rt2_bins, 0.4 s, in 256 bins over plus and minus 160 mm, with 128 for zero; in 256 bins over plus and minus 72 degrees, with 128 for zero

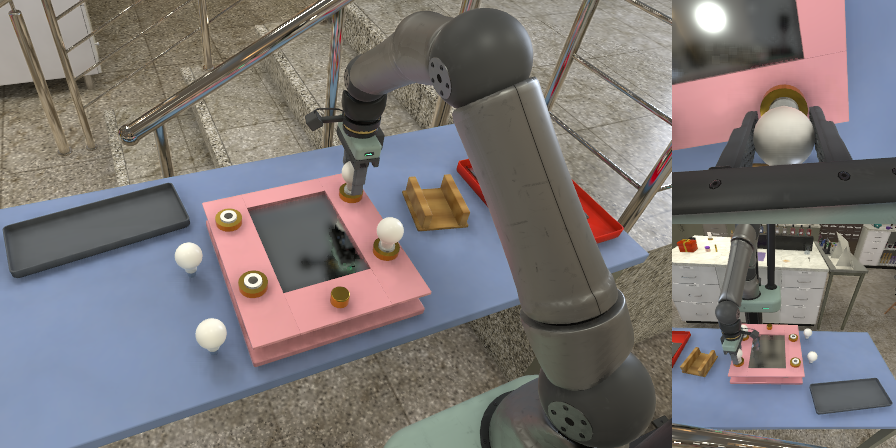R 601 16 966, 0 0 -100, 99 -12 0, 46. Base. Camera -72 414 1626, 62 -34 -71, -41 -91 8

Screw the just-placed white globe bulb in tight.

0 128 128 128 128 129 60 155 128 128 128
